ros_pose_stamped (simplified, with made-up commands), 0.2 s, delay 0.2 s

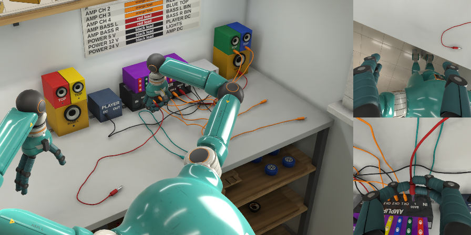R 505 -520 73, 12 -18 -98, 41 90 -12, 5, tips 0 -12 129, 12 8 131, -12 12 131. L 372 167 258, 0 0 -100, 0 -100 0, 126, tips 0 75 145, 12 -74 147, -12 -74 147. Base. Camera -604 873 1231, 49 -67 -56, -80 -60 2
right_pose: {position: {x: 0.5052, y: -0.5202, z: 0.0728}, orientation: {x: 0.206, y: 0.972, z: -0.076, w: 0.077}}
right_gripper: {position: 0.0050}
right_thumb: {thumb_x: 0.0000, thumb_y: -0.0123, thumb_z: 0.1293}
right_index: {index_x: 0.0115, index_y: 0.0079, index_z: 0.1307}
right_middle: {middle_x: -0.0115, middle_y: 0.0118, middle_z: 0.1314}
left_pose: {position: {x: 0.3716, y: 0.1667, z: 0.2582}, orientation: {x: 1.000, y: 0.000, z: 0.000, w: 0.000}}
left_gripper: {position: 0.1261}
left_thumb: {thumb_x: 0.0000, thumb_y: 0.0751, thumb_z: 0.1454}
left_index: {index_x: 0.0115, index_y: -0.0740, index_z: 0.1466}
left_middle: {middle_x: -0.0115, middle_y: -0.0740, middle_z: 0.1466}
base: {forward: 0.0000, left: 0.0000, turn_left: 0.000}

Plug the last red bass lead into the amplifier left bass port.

right_pose: {position: {x: 0.5462, y: -0.5450, z: 0.0277}, orientation: {x: 0.185, y: 0.976, z: -0.078, w: 0.081}}
right_gripper: {position: 0.0000}
right_thumb: {thumb_x: 0.0000, thumb_y: 0.0016, thumb_z: 0.1201}
right_index: {index_x: 0.0115, index_y: -0.0041, index_z: 0.1237}
right_middle: {middle_x: -0.0115, middle_y: -0.0012, middle_z: 0.1242}
left_pose: {position: {x: 0.3722, y: 0.1666, z: 0.2578}, orientation: {x: 1.000, y: 0.000, z: 0.000, w: 0.000}}
